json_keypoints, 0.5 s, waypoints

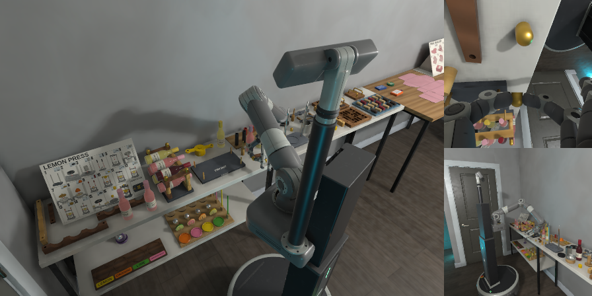R 465 -276 856, 5 63 -78, -97 23 12, 14, tips 0 -21 158, 30 110 168, 0 16 161, -30 110 169. Base. Camera -285 716 1906, 56 -55 -62, -71 -70 -1
{"arm": {"points": [458.5, -351.1, 949.5, 481.4, -279.8, 854.2, 448.3, -271.9, 858.3], "thumb": [0.0, -21.2, 157.7], "index": [30.3, 109.6, 168.4], "middle": [0.0, 16.4, 160.9], "ring": [-30.3, 109.7, 168.5]}, "base": [0.0, 0.0, 0.000]}

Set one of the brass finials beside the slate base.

{"arm": {"points": [458.4, -350.5, 918.2, 474.5, -278.1, 823.3, 455.2, -273.4, 825.7], "thumb": [0.0, -19.0, 156.6], "index": [30.3, 107.6, 169.4], "middle": [0.0, 12.4, 158.9], "ring": [-30.3, 107.7, 169.6]}}
